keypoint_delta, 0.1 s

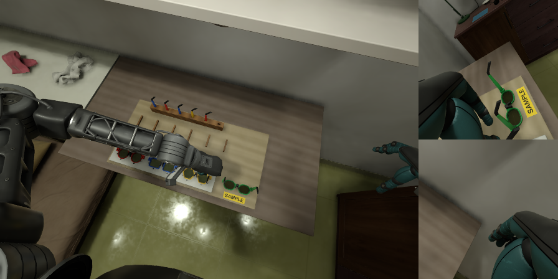R 477 480 99, 0 100 0, 30 0 96, 96, tips 15 -12 123, 21 106 124, 4 106 125, -13 107 122. L 3 644 115, -1 100 0, -99 -1 12, 7, tips 15 -31 124, 15 -63 126, 6 -43 74, -10 -41 66. Base. Head 17 69. Camera 821, 0 93 36, 100 0 0

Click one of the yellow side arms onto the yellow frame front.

R500500500t500500500 L499501498504499499495499500t500497500i500503500m500499501r500500499 B500500500
